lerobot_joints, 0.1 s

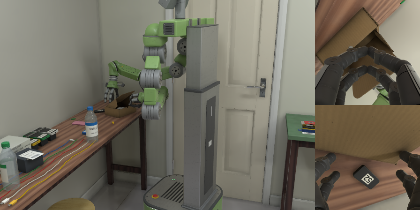R joints -12 21 39 46 151 135 42, 574 -3 73, -9 34 -94, -25 90 35, 104, tips 18 -60 147, 18 61 146, -18 60 147, -18 -59 147. L joints -71 -44 29 116 87 91 92, 376 32 104, 94 1 -35, 24 71 66, 0, tips 18 6 147, 18 -6 147, -18 -6 146, -18 6 146. Torso joints 616. Base. Camera -864 1759 704, 49 -82 -28, -86 -51 -1
{"right_j1.pos": -11.9, "right_j2.pos": 21.1, "right_j3.pos": 38.9, "right_j4.pos": 46.4, "right_j5.pos": 150.9, "right_j6.pos": 135.4, "right_j7.pos": 41.9, "right_grip.pos": 83, "right_thumb_x.pos": 17.9, "right_thumb_y.pos": -59.7, "right_thumb_z.pos": 146.7, "right_index_x.pos": 18.4, "right_index_y.pos": 60.6, "right_index_z.pos": 146.1, "right_middle_x.pos": -18.4, "right_middle_y.pos": 59.7, "right_middle_z.pos": 146.7, "right_ring_x.pos": -18.4, "right_ring_y.pos": -59.2, "right_ring_z.pos": 146.9, "left_j1.pos": -70.8, "left_j2.pos": -44.4, "left_j3.pos": 28.8, "left_j4.pos": 115.6, "left_j5.pos": 86.7, "left_j6.pos": 91.3, "left_j7.pos": 92.0, "left_grip.pos": 0, "left_thumb_x.pos": 18.3, "left_thumb_y.pos": 5.6, "left_thumb_z.pos": 146.5, "left_index_x.pos": 18.4, "left_index_y.pos": -5.7, "left_index_z.pos": 146.8, "left_middle_x.pos": -18.4, "left_middle_y.pos": -5.8, "left_middle_z.pos": 146.4, "left_ring_x.pos": -18.4, "left_ring_y.pos": 5.8, "left_ring_z.pos": 146.2, "t1.pos": 615.8, "forward.pos": 0.0, "left.pos": 0.0, "turn_left.pos": 0.0}

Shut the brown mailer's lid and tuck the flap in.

{"right_j1.pos": -12.1, "right_j2.pos": 21.0, "right_j3.pos": 38.9, "right_j4.pos": 46.5, "right_j5.pos": 150.6, "right_j6.pos": 135.2, "right_j7.pos": 42.0, "right_grip.pos": 80, "right_thumb_x.pos": 17.9, "right_thumb_y.pos": -59.7, "right_thumb_z.pos": 146.7, "right_index_x.pos": 18.4, "right_index_y.pos": 56.6, "right_index_z.pos": 146.7, "right_middle_x.pos": -18.4, "right_middle_y.pos": 59.4, "right_middle_z.pos": 146.6, "right_ring_x.pos": -18.4, "right_ring_y.pos": -59.5, "right_ring_z.pos": 146.8, "left_j1.pos": -71.9, "left_j2.pos": -45.5, "left_j3.pos": 32.9, "left_j4.pos": 115.6, "left_j5.pos": 87.2, "left_j6.pos": 94.5, "left_j7.pos": 75.5, "left_grip.pos": 0, "left_thumb_x.pos": 18.3, "left_thumb_y.pos": 1.1, "left_thumb_z.pos": 144.5, "left_index_x.pos": 18.4, "left_index_y.pos": 1.0, "left_index_z.pos": 144.0, "left_middle_x.pos": -18.4, "left_middle_y.pos": 0.1, "left_middle_z.pos": 144.3, "left_ring_x.pos": -18.4, "left_ring_y.pos": 0.1, "left_ring_z.pos": 144.3, "t1.pos": 615.8, "forward.pos": -0.1, "left.pos": 0.0, "turn_left.pos": 0.0}
